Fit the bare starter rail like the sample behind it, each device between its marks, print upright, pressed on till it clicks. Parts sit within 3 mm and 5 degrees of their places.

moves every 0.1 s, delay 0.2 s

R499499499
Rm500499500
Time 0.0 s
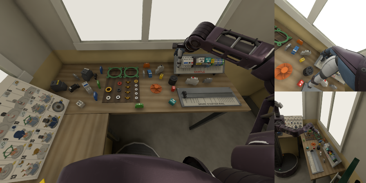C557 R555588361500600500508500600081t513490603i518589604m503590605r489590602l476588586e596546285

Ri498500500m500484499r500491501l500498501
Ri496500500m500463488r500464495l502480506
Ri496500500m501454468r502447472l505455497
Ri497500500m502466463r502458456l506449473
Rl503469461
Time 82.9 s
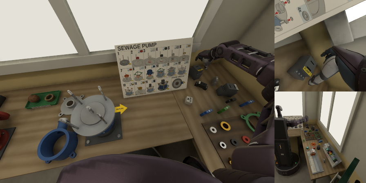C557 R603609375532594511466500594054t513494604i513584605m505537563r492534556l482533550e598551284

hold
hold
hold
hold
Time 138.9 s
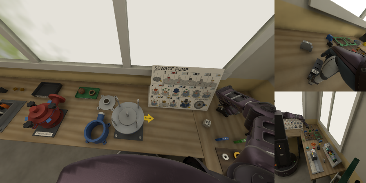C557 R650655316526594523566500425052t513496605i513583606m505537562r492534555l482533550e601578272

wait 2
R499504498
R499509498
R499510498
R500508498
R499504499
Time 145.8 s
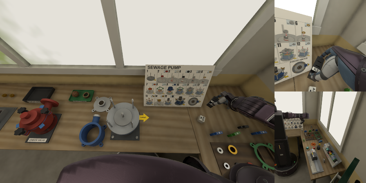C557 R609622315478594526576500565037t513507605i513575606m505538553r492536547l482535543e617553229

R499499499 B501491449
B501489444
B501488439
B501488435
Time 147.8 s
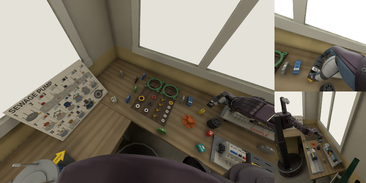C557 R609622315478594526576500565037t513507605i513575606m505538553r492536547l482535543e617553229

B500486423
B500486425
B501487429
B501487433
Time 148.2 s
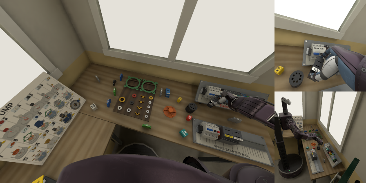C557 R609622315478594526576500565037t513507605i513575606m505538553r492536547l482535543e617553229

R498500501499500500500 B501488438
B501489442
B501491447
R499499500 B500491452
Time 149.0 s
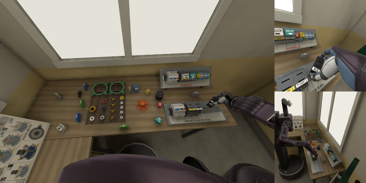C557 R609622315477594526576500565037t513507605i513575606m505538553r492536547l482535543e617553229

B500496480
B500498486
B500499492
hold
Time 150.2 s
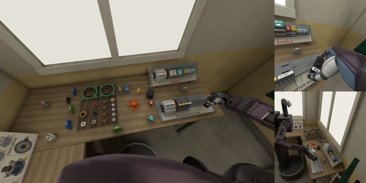C557 R606628318474594522564501577037t513507605i513575606m505538553r492536547l482535543e617555233

R491516509500480500500
R491515509500479500500
R491515510500479500500
R492514510501480500500
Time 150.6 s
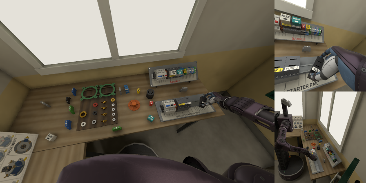C557 R602635322468594513541501591037t513507605i513575606m505538553r492536547l482535543e617558238

R492514510501481500500
R490515510500481500500
R488516511500480500500
R489517510501481500500
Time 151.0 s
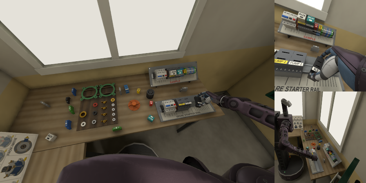C557 R600641325465594504514501599037t513507605i513575606m505538553r492536547l482535543e615562246

R490517509501483500500
R493515506501488500500
R496512503500493500500
R498508500
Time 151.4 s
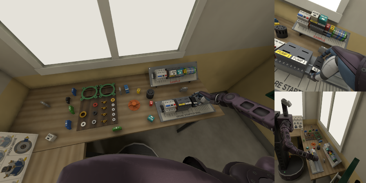C557 R596648329465593496489501599037t513507605i513575606m505538553r492536547l482535543e612571253

R499505499500499499500
hold
R499501500
hold
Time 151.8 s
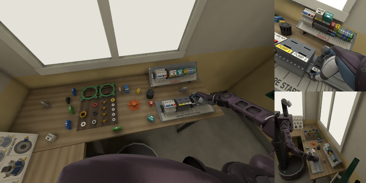C557 R595652330465593493483501598037t513507605i513575606m505538553r492536547l482535543e610575255

hold
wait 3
R499498499
hold
hold
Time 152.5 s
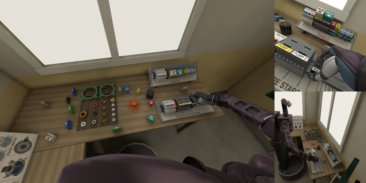C557 R595652330466594493482501598037t513507605i513575606m505538553r492536547l482535543e610575256

R499499499
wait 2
R496501499
R492503498
R490504498500499501500
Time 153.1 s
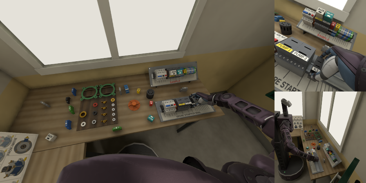C557 R595652330466594493482501598037t513507605i513575606m505538553r492536547l482535543e610575255

R492503498
R495504499
R497505499
R499506499
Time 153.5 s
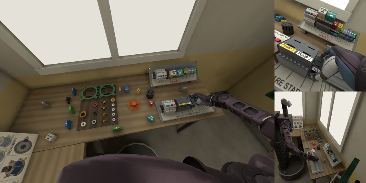C557 R592654329465593493482500598037t513507605i513575606m505538553r492536547l482535543e610576255

R499506499
hold
hold
hold
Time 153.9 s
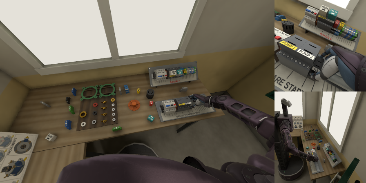C557 R592656329465593493482500598037t514507605i513575606m505538553r492536547l482535543e609577256

R498504500
R498507500
R497510499
R497512499
R497514498
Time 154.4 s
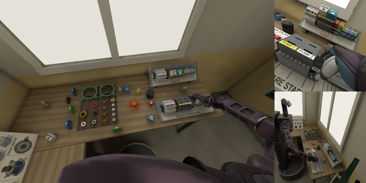C557 R592656330465593494482500598037t514506605i514575606m505538553r492536547l482535543e609578256

R496515498
hold
hold
R497509499
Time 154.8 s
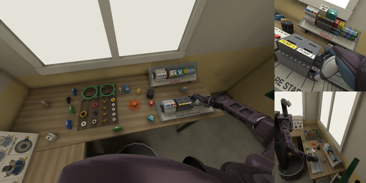C557 R593657330465593494482499598037t515506605i514574606m505538553r492536547l482535543e609579257

R497505499
R498501499
R499498499
R499497499
R499496499
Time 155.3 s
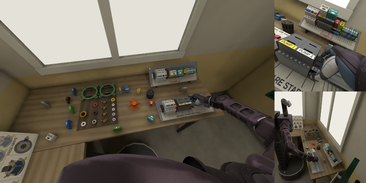C557 R592657329465593494482500598037t515506605i514574606m505538553r492536547l482535543e609578256

hold
hold
R499497500
hold
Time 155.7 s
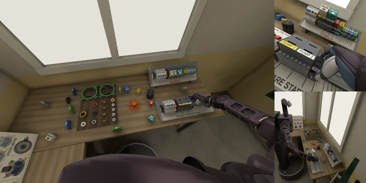C557 R592656329465593493482501598037t514507605i513575606m505538553r492536547l482535543e609578255

hold
R499498500t499512499i500487499l500500501
R499499500t499505500i500493500m500499504r500499502
Rt499498500i500499500m500500505r500499504l500499504
R500496499t499496500i500502500m500498507r500499507l500499504
R500488499t499495499m500500506r500499506
R498478499t500497499m500500504
R494467500t500499500l500500501
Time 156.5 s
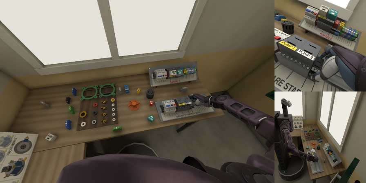C557 R592656329465593493482500598038t513505605i513575606m505537558r492534551l482534546e609577255

R488461500r500500501l500500501
R478462500500502500500l501499503
R467469500500503500500e506477497
R456480500500505500500l500500501
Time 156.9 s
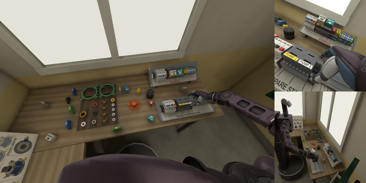C557 R590644329465593493482500598042t513502604i513576606m505537562r492534555l481534548e612570253

R448489501499506500500
R444497500499506500500
R443501500500507500500
R444503501500507500500
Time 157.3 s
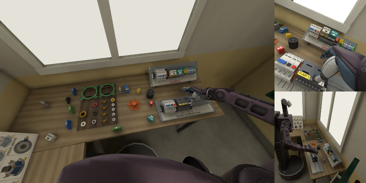C557 R575635330465594495488501599042t513502605i513576606m505537562r492534556l482533550e614563254

R444503502501508500500
R443504502501508500500
R443505501501508500500
R447511501500507500500
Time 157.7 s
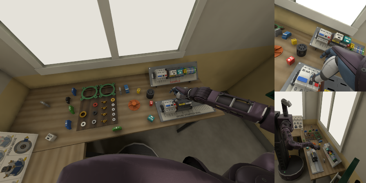C557 R553636330465594498497501600042t513502605i513576606m505537562r492534556l482533550e610569260

R451519501500506500500
R463527501500504499500e474529517
R476532500e479524509
R488529499501501500500e486517503
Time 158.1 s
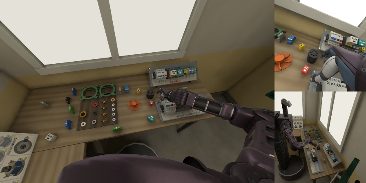C557 R532640331465594502506500600042t513502605i513576606m505537562r492534556l482533550e600582270

R495522499e492512499
R499512499e496507499
hold
R499501500
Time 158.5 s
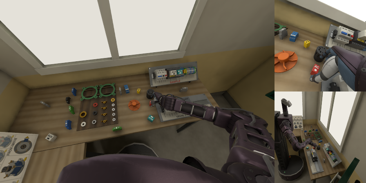C557 R525652331466594503509500600042t513502605i513576606m505537562r492534556l482533550e594590272

hold
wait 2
R500507499
R500514500499499499500
R499516500
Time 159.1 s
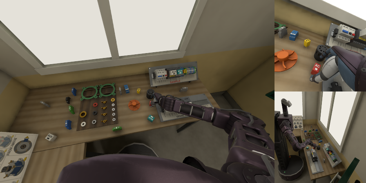C557 R525653331466594503509500600042t513502605i513576606m505537562r492534556l482533550e593591272

R499512500500499500500
hold
R499502500
hold
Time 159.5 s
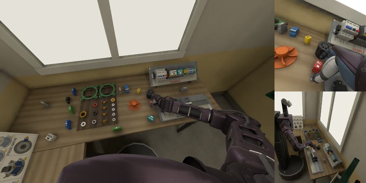C557 R526658331466594502507500600042t513502605i513576606m505537562r492534556l482533550e592593272

hold
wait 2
Rt500505500i500496500
Rt500511500i500490500
Rt500511500
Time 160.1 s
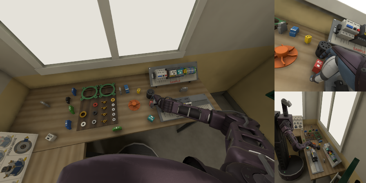C557 R525659331466594502507500600042t513502605i513576606m505537562r492534556l482533550e592594272

Rt500509500i500491500
Rt500509500i500489500
Rt500508500i500487500
Rt500510500i500487500
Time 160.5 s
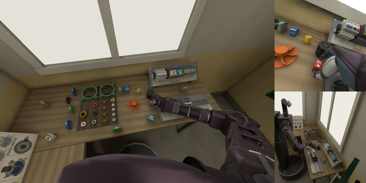C557 R525659331466594502507500600024t513514605i513564606m505537562r492534556l482533550e592594272

Rt500511500
Rt500503499i500495498
Rt501507497i502490496m500500498r500500498l501500499
Rt501511496i503486495m500500497l501500498
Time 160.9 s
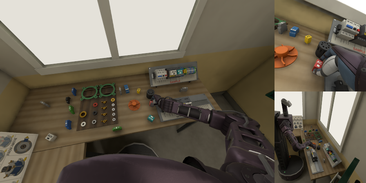C557 R525659331466594502507500600013t513520606i512556607m505537562r492534556l482533550e592594272

Rt501513496i502487496r500500497
R499498499m500500497l500500498
R499489499r500500498l500500498
R500478500t501512497m500500497r500500498
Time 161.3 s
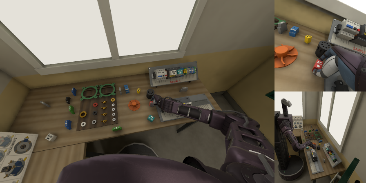C557 R525659331466594502507500600013t513519604i513554605m505537559r492534553l482533548e592594272

R503466500r500500498l500501498
R509459500500499500500
R520457499500498500500m500500498r500500498l500501498e523467496
R530459499500496500500
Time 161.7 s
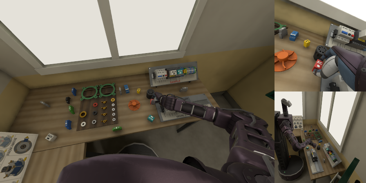C557 R526649331466594502507500600013t513519604i513554605m506537556r492534551l482534545e594590272

R540467499500495500500
R546473499500495500500m500501498r500501498l500501499
R550481499500494500500
R552485499500494500500
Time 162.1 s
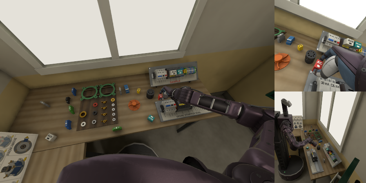C557 R540634331466594501502500600014t513519604i513554605m506537555r492534549l482535544e604577268

R553487499500494500500
R553488499500494500500r499501499
R553489499500494500500
R552491499500494500500
